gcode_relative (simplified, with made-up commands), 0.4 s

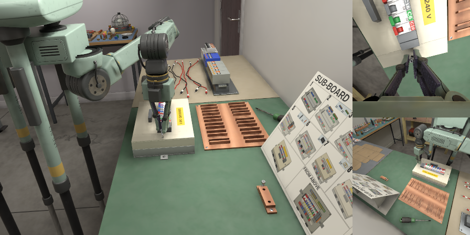R 467 -128 102, -1 0 -100, 96 -28 -1, 9. Base. Camera 521 -891 527, -1 88 -47, 100 -2 -6

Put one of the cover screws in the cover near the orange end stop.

G91 G1 X0.8 Y0.1 Z-3.8 A0.0 B0.0 C0.0 S0.5
